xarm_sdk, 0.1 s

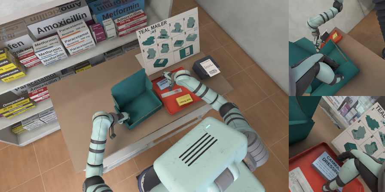R 600 -252 753, 0 0 -100, 100 6 0, 74, tips 13 -4 104, 18 83 105, 3 83 105. L 481 90 777, 0 -3 -100, -18 98 -3, 5, tips 13 -29 104, 19 -45 105, 3 -46 105. Base. Camera 177 127 1719, 38 -19 -91, -46 -89 0
right.set_servo_cartesian([600.4, -252.0, 753.4, -180.0, -0.2, 93.6])
right.set_gripper_position(783)
right.move_thumb(12.5, -4.0, 104.2)
right.move_index(17.9, 83.1, 105.5)
right.move_middle(3.3, 82.7, 105.5)
left.set_servo_cartesian([480.8, 90.1, 777.0, -178.1, -0.2, -169.4])
left.set_gripper_position(48)
left.move_thumb(12.7, -28.5, 103.9)
left.move_index(18.7, -45.3, 105.3)
left.move_middle(3.3, -46.1, 105.1)
base.move(0.0, 0.0, 0.0)

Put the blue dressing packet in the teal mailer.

right.set_servo_cartesian([600.5, -251.8, 746.6, -180.0, -0.1, 93.6])
right.set_gripper_position(782)
right.move_thumb(12.6, -4.0, 104.3)
right.move_index(17.9, 83.0, 105.5)
right.move_middle(3.3, 82.9, 105.5)
left.set_servo_cartesian([480.7, 89.9, 776.5, -178.0, -0.2, -169.4])
left.set_gripper_position(0)
left.move_thumb(14.3, -45.4, 97.9)
left.move_index(16.9, -36.8, 101.8)
left.move_middle(3.8, -39.0, 101.5)
base.move(0.1, -0.1, 0.0)
